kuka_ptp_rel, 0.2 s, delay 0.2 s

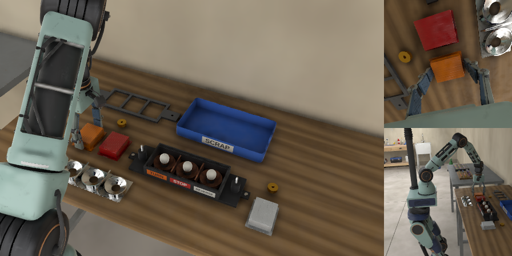R joints -7 46 27 98 -28 43 -41, 490 240 887, 0 1 -100, -100 1 0, 87. Torso joints 396. Base. Camera -139 -317 1660, 69 25 -68, 38 -93 4

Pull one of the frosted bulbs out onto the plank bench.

PTP_REL {A1 1.88, A2 -4.32, A3 2.23, A4 -0.77, A5 2.61, A6 4.95, A7 -2.14}
